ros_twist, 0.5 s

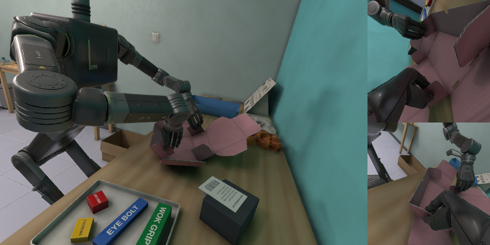R 422 -107 68, -6 -1 -100, -21 98 1, 0, tips 16 38 124, 22 51 126, 5 50 123, -12 48 121, -28 49 109. L 500 146 66, 50 11 -86, -21 98 0, 0, tips 15 -40 123, 20 -52 124, 5 -51 126, -13 -51 122, -27 -50 109. Base. Camera 581 -699 423, -15 92 -37, 97 21 12

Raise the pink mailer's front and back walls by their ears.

right_twist: {linear: {x: 0.038, y: 0.009, z: -0.025}, angular: {x: -0.04, y: 0.17, z: 0.01}}
right_gripper: {position: 0.000}
right_thumb: {thumb_x: 0.000, thumb_y: 0.000, thumb_z: 0.000}
right_index: {index_x: 0.000, index_y: 0.000, index_z: 0.000}
right_middle: {middle_x: 0.000, middle_y: 0.000, middle_z: 0.000}
right_ring: {ring_x: 0.000, ring_y: 0.000, ring_z: 0.000}
right_little: {little_x: 0.000, little_y: 0.000, little_z: 0.000}
left_twist: {linear: {x: -0.040, y: -0.009, z: -0.014}, angular: {x: 0.12, y: -0.59, z: 0.00}}
left_gripper: {position: 0.000}
left_thumb: {thumb_x: 0.000, thumb_y: 0.000, thumb_z: 0.000}
left_index: {index_x: 0.000, index_y: 0.000, index_z: 0.000}
left_middle: {middle_x: 0.000, middle_y: 0.000, middle_z: 0.000}
left_ring: {ring_x: 0.000, ring_y: 0.000, ring_z: 0.000}
left_little: {little_x: 0.000, little_y: 0.000, little_z: 0.000}
cmd_vel: {linear: {x: 0.000, y: 0.000}, angular: {z: 0.000}}
